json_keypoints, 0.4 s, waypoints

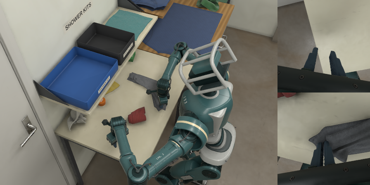R 303 -118 796, 2 -2 -100, 56 -83 3, 5. L 398 289 890, 8 -3 -100, -42 -91 0, 30. Base. Camera -55 982 2255, 28 -59 -76, -91 -41 -1
{"right": {"points": [300.5, -115.6, 915.8, 296.2, -107.7, 795.5, 310.2, -128.4, 796.2]}, "left": {"points": [388.7, 292.9, 1009.6, 387.0, 266.1, 890.0, 408.4, 311.7, 890.1]}, "base": [0.0, 0.0, 0.000]}

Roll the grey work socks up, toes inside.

{"right": {"points": [301.6, -116.0, 915.8, 297.1, -109.0, 795.6, 309.4, -127.1, 796.1]}, "left": {"points": [388.8, 294.1, 1010.0, 387.2, 267.0, 890.4, 408.5, 312.6, 890.4]}, "base": [0.0, 0.3, 0.000]}
